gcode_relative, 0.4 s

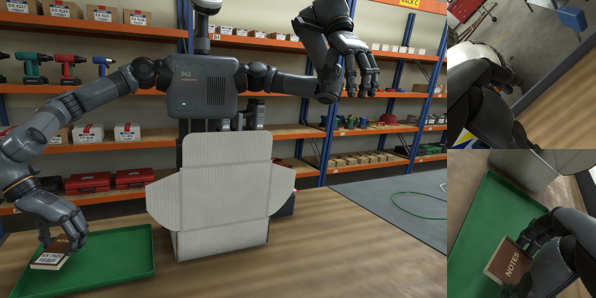R 547 -379 53, 7 -1 -100, 19 98 0, 53, tips 16 11 124, 27 80 125, 6 80 125, -15 77 120. L 575 257 418, 0 0 -100, -100 0 0, 96, tips 17 13 122, 29 -106 123, 6 -107 125, -18 -107 121. Base. Camera 1088 -128 439, -93 21 -29, 21 98 4

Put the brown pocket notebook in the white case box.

T1 G91 G1 X-13.6 Y86.2 Z40.9 A-0.2 B-0.1 C6.9 S37.9
